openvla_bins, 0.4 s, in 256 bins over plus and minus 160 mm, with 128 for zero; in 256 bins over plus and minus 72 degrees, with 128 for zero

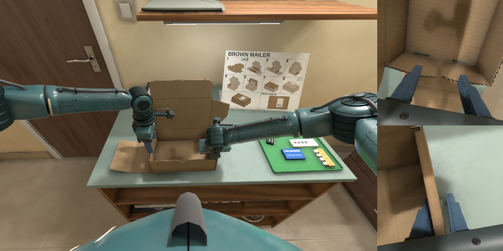R 101 105 663, 9 32 94, 99 -10 -6, 21. L -143 69 610, 0 70 72, 1 72 -70, 57. Base. Head 0 45. Camera 564, 0 -71 -70

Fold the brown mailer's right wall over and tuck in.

128 123 123 128 128 128 48 116 111 108 128 118 117 72 128 128 128 128 128
